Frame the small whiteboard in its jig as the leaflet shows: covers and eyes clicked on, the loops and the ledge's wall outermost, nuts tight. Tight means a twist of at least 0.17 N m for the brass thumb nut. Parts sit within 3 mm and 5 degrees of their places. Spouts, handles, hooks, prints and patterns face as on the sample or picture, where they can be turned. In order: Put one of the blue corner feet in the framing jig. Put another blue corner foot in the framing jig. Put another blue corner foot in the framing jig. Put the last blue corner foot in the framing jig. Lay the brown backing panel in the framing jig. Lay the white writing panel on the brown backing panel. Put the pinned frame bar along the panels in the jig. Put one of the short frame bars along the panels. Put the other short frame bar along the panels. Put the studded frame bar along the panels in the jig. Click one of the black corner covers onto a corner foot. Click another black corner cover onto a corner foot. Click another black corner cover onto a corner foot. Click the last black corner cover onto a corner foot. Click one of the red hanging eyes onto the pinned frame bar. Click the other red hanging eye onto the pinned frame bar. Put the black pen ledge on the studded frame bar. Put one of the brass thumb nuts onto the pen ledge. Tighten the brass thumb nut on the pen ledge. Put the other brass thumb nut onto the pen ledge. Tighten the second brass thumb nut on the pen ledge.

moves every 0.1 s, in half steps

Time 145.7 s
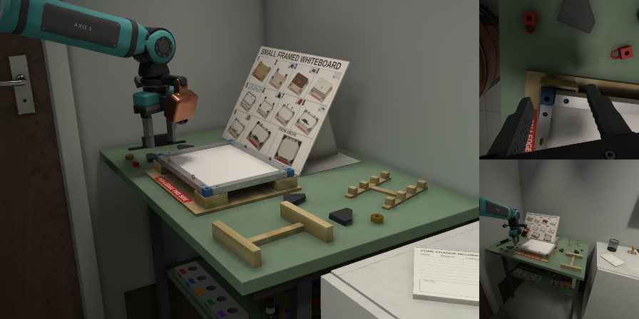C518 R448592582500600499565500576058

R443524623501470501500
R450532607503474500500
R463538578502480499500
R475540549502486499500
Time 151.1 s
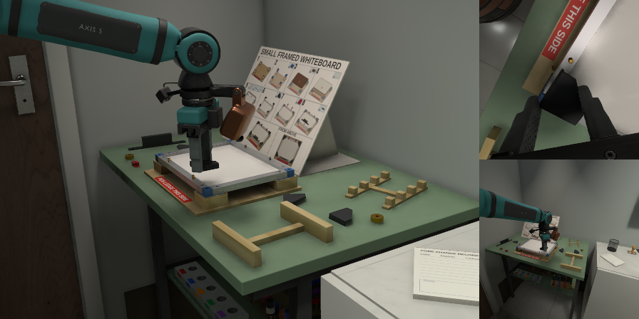C518 R477589521499600500532500595042

R519540456
R508532480
hold
hold
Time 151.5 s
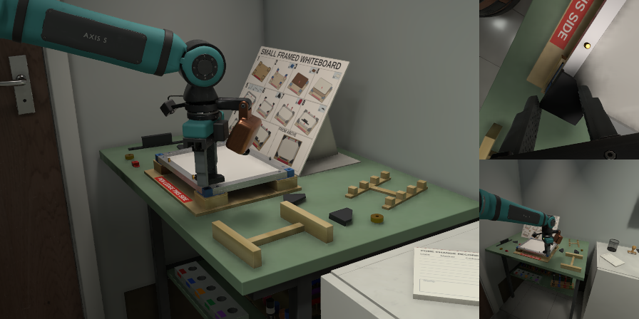C518 R479594517499600500531500595042

hold
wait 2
R497502499
R497508499
R497512499
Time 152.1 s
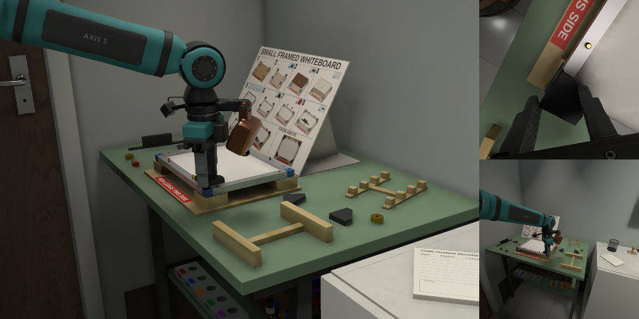C518 R479595517500600500531500595042

R497512499
R497512499
R497512499
R498512501
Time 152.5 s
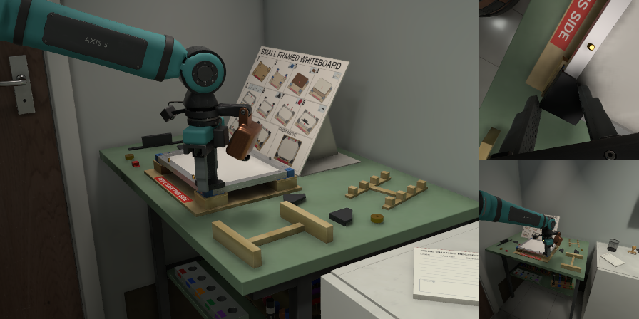C518 R479597516499600500531500595042

R498514501
R498514501
R498516501
R498520501
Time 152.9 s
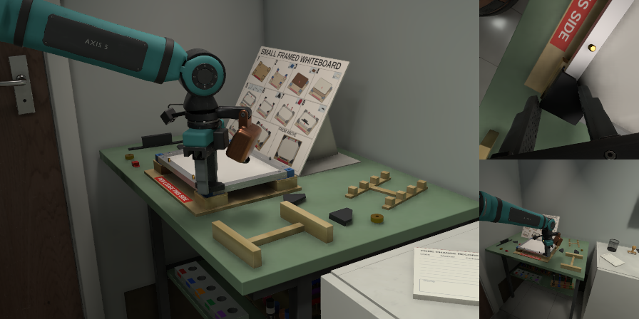C518 R479598517500600500531500595042

R498524501
R500498500500500500500
R498498501
hold
hold
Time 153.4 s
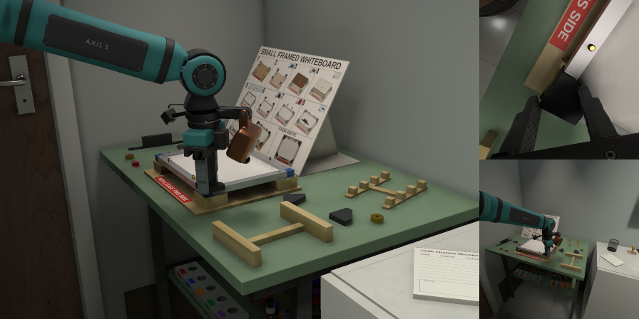C518 R479598517500600500531500595042

hold
hold
R497498499500500500510
R497498499500500500508
hold
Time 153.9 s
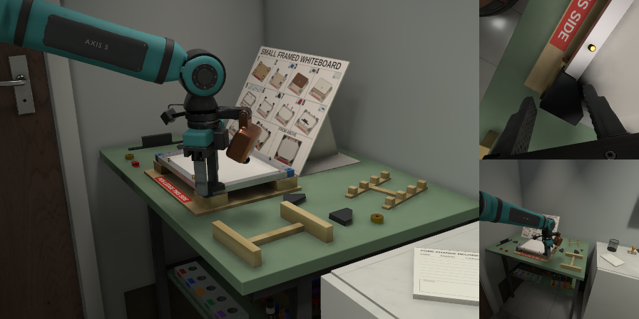C518 R479598517500600500531500595050

R498498501
hold
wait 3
R498478501500498500509
R502460499
